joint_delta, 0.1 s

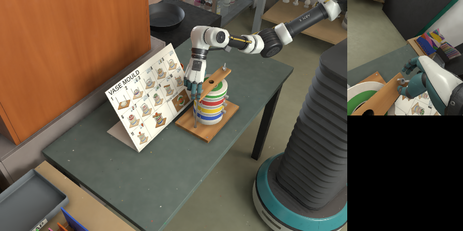R joints 42 26 74 47 -90 -39, 591 -359 235, 1 0 -100, 79 61 1, 42, tips 15 18 124, 24 75 125, 6 75 125, -10 41 65, -22 39 59. Torso joints 444. Base. Camera 1290 367 1148, -43 -54 -72, -79 62 0

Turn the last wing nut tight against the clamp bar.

R498484512487490512501t500500500i501501500m500500500r500499501l500500500 B500500500
